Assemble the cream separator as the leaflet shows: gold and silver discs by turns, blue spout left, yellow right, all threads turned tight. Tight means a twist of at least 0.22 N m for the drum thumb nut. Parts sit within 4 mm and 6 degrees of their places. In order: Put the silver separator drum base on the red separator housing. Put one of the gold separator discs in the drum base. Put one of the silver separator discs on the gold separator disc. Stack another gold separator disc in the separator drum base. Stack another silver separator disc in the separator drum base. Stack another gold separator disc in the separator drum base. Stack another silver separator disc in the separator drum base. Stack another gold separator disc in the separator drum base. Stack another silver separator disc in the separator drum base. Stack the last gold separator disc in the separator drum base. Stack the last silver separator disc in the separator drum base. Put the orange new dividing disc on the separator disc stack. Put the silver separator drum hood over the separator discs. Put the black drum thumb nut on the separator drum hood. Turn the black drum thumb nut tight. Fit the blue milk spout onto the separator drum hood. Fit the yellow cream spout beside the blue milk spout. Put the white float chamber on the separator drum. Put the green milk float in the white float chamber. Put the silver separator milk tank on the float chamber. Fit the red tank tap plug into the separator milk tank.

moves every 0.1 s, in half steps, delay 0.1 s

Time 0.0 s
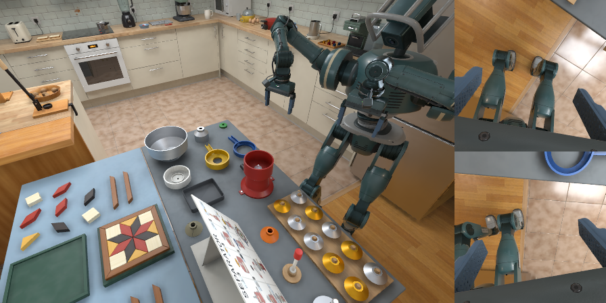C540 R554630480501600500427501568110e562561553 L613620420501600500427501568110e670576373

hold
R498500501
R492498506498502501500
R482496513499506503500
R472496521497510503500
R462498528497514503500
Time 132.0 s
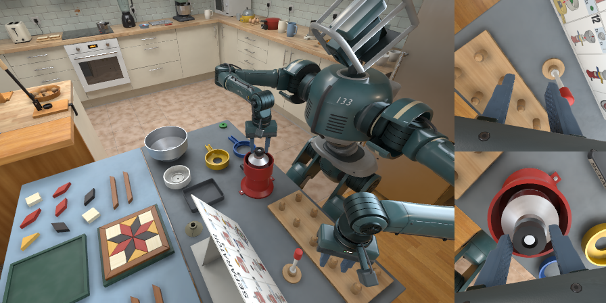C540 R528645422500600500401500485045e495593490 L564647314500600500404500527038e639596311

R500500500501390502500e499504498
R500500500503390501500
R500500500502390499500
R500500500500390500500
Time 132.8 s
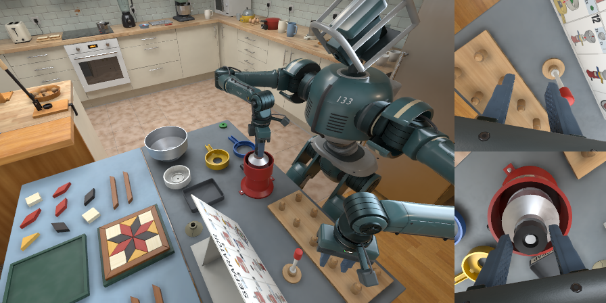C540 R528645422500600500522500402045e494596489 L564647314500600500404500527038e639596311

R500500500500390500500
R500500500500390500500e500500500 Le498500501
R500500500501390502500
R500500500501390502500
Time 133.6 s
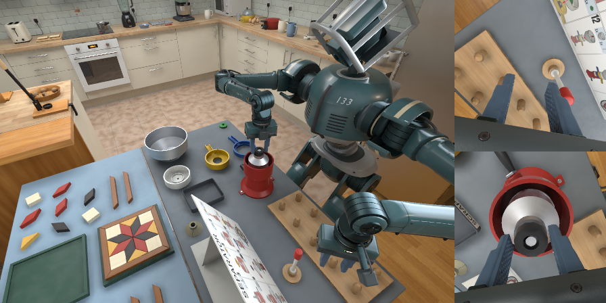C540 R528645423500600500597500523039e494599489 L564647314500600500404500527038e639596311

R500502500500542500500e501494502
R500502500500588500500
R500500500500608500500
R499500498500610500500
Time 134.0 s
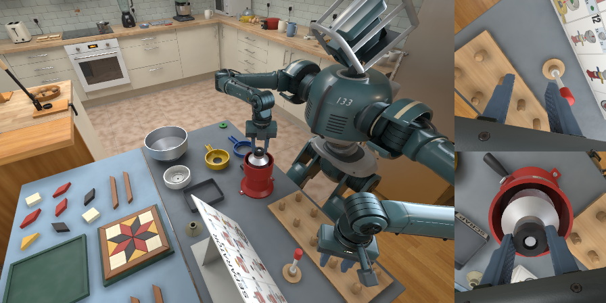C540 R529645423500600500599500484037e494599489 L564647314500600500404500527038e639596311

R497500499498610501500e500488504
R498500501498610501500
R498500501498610501500
R497500499500612500500
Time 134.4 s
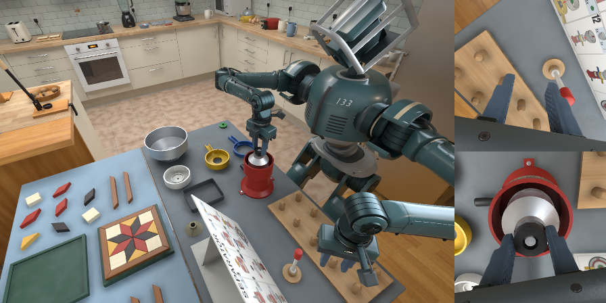C540 R529645423500600500556500417037e494597489 L564647314500600500404500527038e639597311

R497500499500612500500
R499500498498610501500
R500500500498610501500e501488502
R497500499498610501500
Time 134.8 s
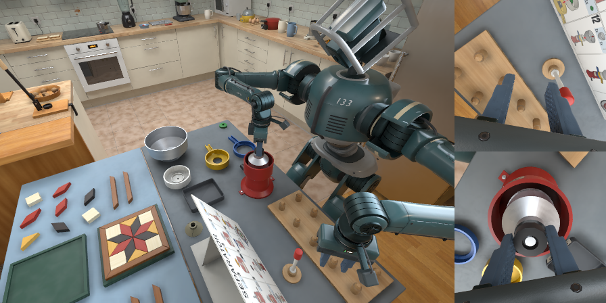C540 R529645423500600500477500403037e494597489 L564647314500600500404500527038e639597311

R497500499498610501500
R499500498498612501500
R499500498498612501500e501488502
R497500499498610501500
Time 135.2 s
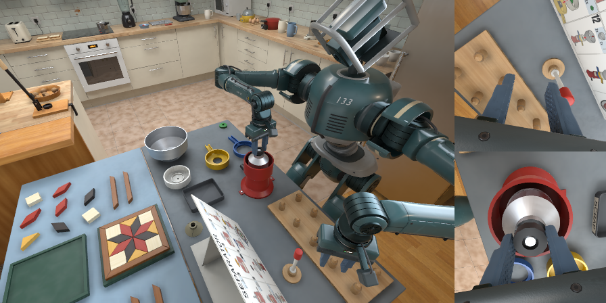C540 R529645423501600501413501451037e494595489 L564648314500600500404500527038e639596311

R497500499498610501500
R497500499498612501500
R497500499499612503500e501486502
R498500501499610503500
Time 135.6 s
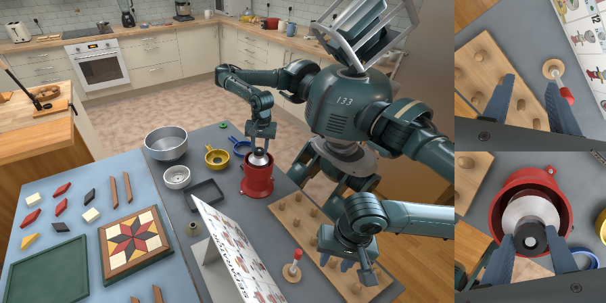C540 R529645422501600500405501531037e495593490 L564648314500600500404500527038e639596311

R498500501500610500500
R498500501500610500500
R500498500500610500500
R500498500500610500500e502486499
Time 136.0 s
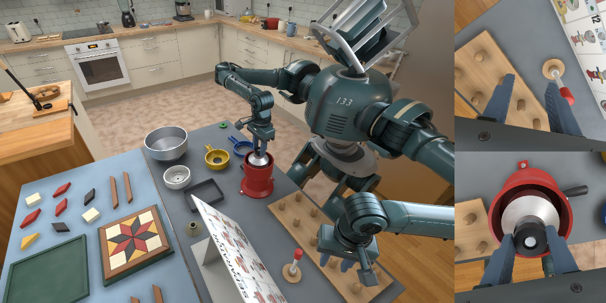C540 R528645422500600500458500591037e495591490 L564647314500600500404500527038e639596311

R500498500500612500500
R500498500498612501500
R500498500498610501500
R499498498498602501500e502488499
